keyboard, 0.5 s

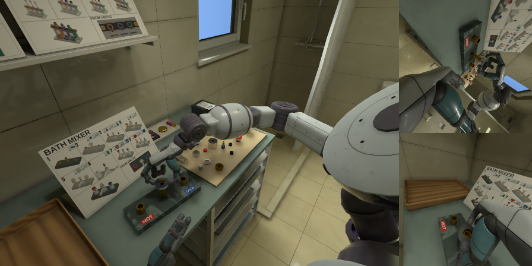R -152 597 536, -4 94 -34, -100 -4 1, 28, tips 24 25 134, 24 92 135, 9 55 78. L -59 532 335, 51 -52 68, 4 -78 -63, 119, tips 21 14 152, 30 -130 154, 6 -130 154. Base. Camera 1504, -1 56 83, 100 1 0

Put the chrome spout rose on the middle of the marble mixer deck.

R> f37 x15
